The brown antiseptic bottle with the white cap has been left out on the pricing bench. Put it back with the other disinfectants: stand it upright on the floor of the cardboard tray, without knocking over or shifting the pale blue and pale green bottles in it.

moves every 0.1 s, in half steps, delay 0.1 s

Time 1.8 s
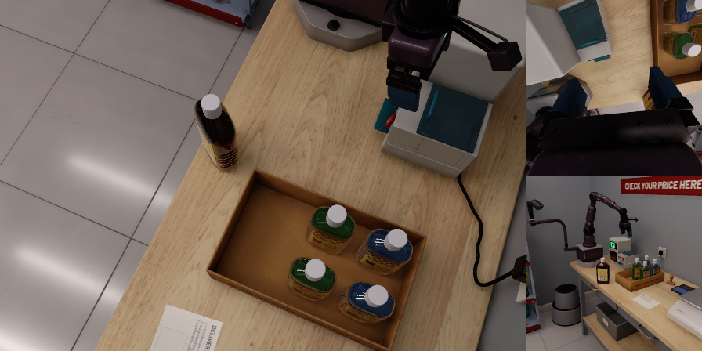C569 R554649339521598493452504412094e547575413

hold
R491500499499500497500
R475502498499502494500
R452506497499506490500
R428510495498508484500
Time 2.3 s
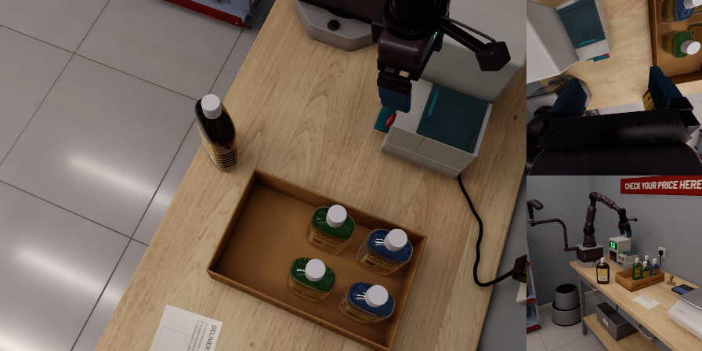C569 R550649338524597492451505413094e546575412

R411514496496510481500
R402516499494512479500
R398520504492512480500
R399524507490512479500
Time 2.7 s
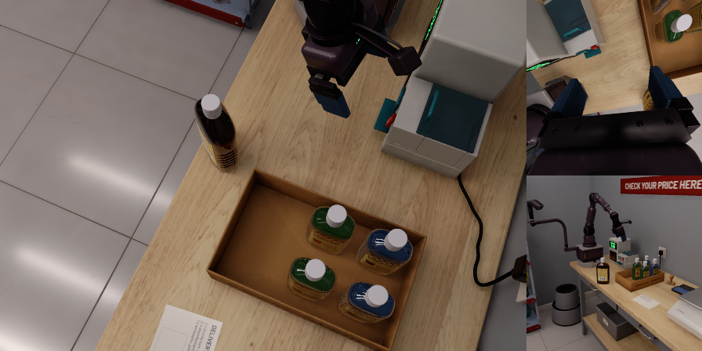C569 R531652338537592487445510417094e540577408

R400526513487514479500
R400528517485516483500
R402530521484516484500
R405534528484516484500
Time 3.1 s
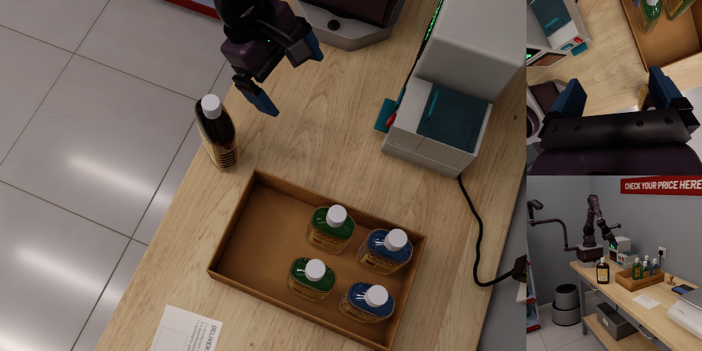C569 R508658341548584473438510422094e531580403

R407536532483516486500
R409538535481518489500
R412540542481520492500
R416544547481520492500
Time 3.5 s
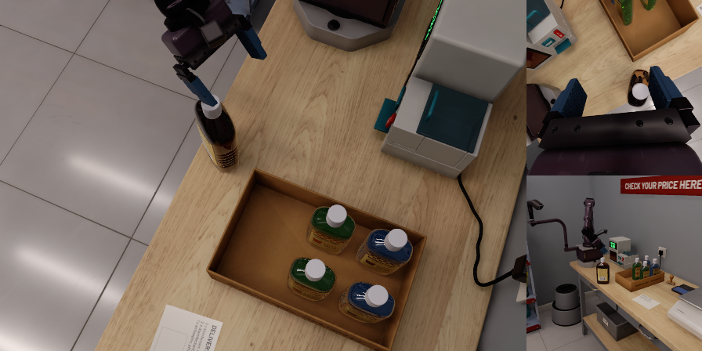C569 R488666348551574456429506430094e517586401

R422544549483518493500
R429542549484518494500
R446534541486516496500
R463526530489512498500
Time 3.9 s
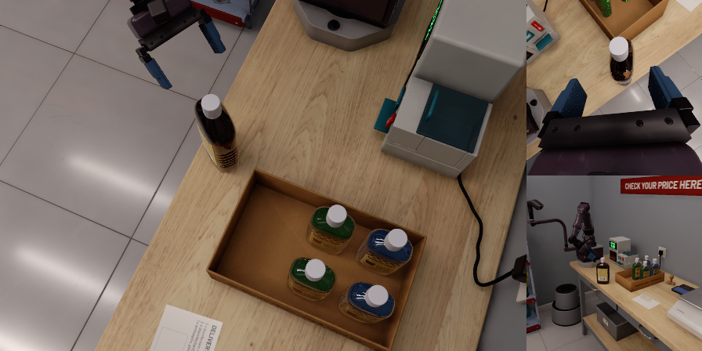C569 R472675359547564440420502440094e504593403

R481516518494508501500
R493506507
hold
hold
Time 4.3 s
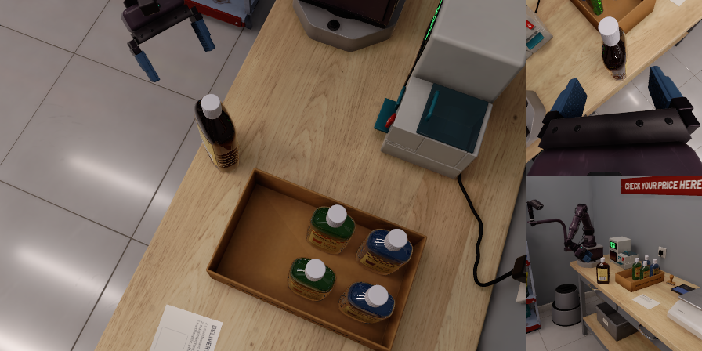C569 R468678362544562435418500443094e499596405

R501502498
R507508493500502500500
R514516483501506498500
R522528471500512500500
R528540458500514500500
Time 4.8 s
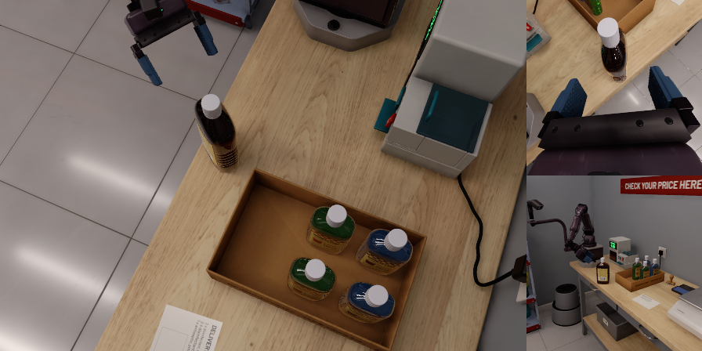C569 R469680360543562434416500445094e500596405

R534552448500510500500
R537556445
R531548453
R521536466
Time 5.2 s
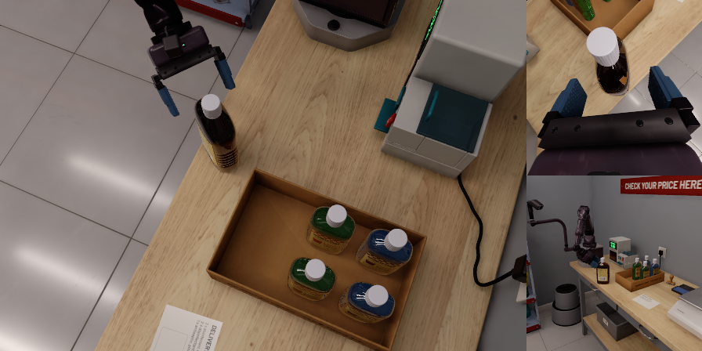C569 R476690350538562431413500451094e499600399

R513524477
R507514486
hold
hold
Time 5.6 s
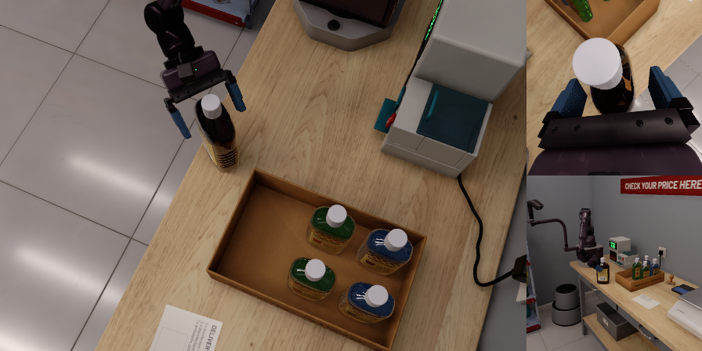C569 R480696344538562431413500451094e498603396

R500500500500500500460
R500500500500500500460
R500500500500500500460
R500498500500500500469
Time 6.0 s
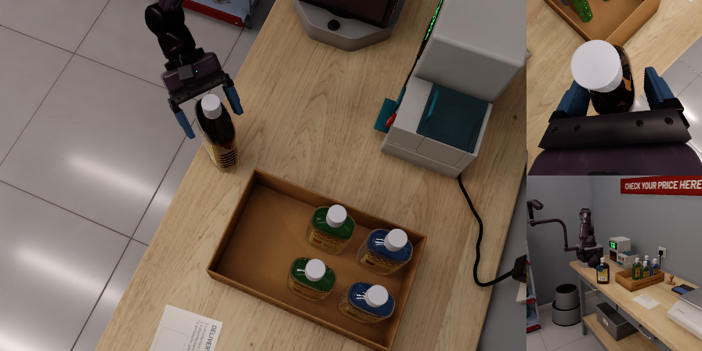C569 R480697344538562431413500451071e498604396

hold
hold
hold
hold
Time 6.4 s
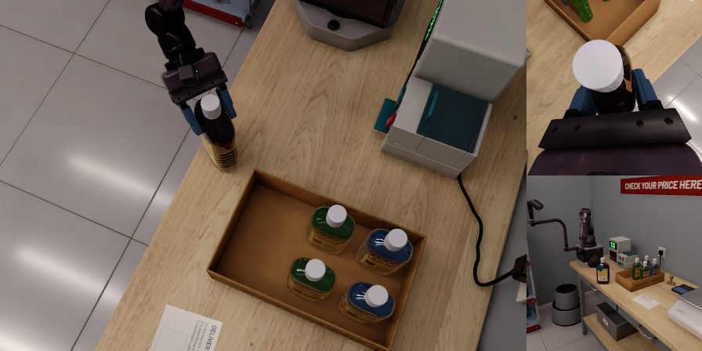C569 R480697344538562431413500451054e498603396

hold
hold
hold
hold
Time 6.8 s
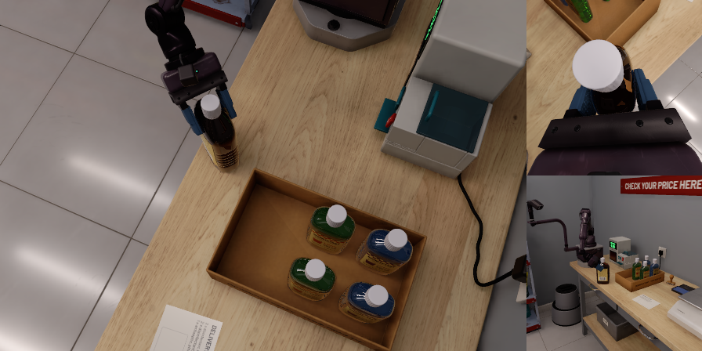C569 R480697344538562431413500451055e498603396

R499486502
R498472499
R501440491498506499500
R506412484498514499500
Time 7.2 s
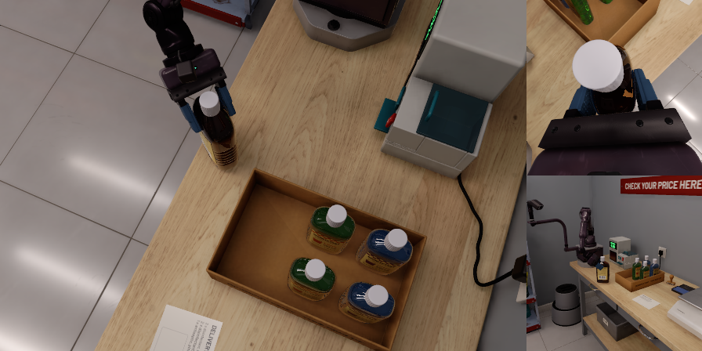C569 R480693344538562432412500452055e499602396

R512406467500522500500
R519416446500526500500
R529436423497528501500
R534456412497530501500
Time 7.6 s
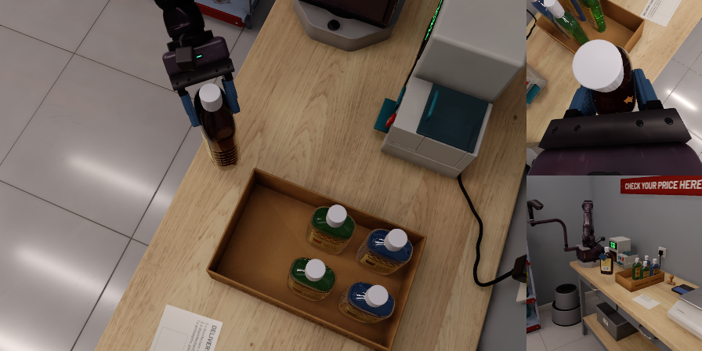C569 R483674334525563426405500468055e511590400

R538474407498532499500
R539486406498532499500
R538494403498528499500
R539500406500526500500
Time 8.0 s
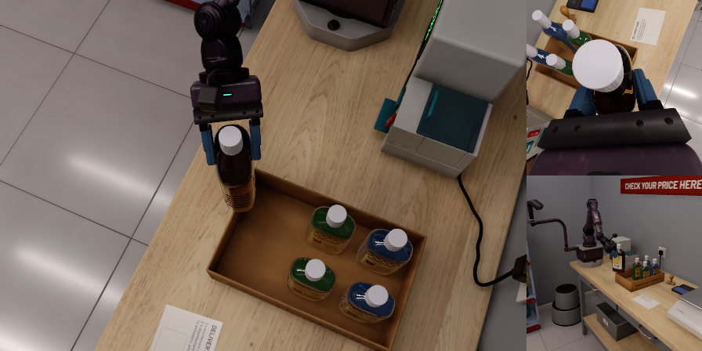C569 R491670314507562422400500491055e520587396

R536508414500522500500
R532516427500516500500
R519522453
R508524477
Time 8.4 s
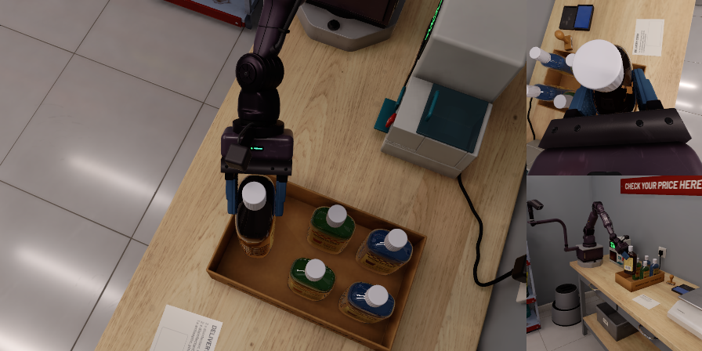C569 R499673296496562422400500505055e524592387

R500516493
hold
hold
hold
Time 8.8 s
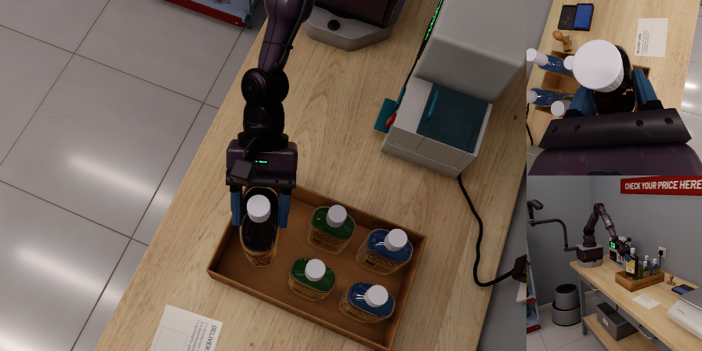C569 R500676294496562422400500505055e524595384

R497496501497502501500
R498498499
R500506500
R500518500
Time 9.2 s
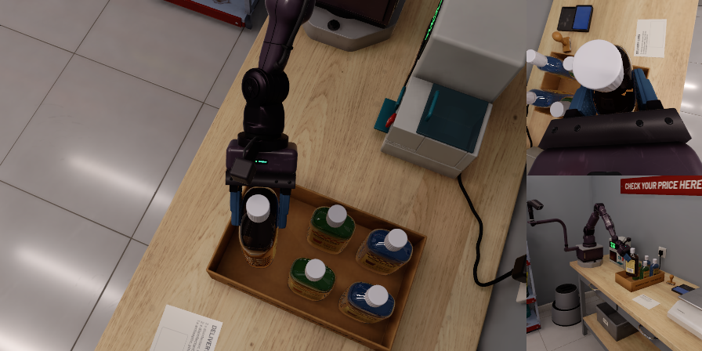C569 R500676294495562421400500506055e525595383

R499538502
R502552501
R502558501
R500556500
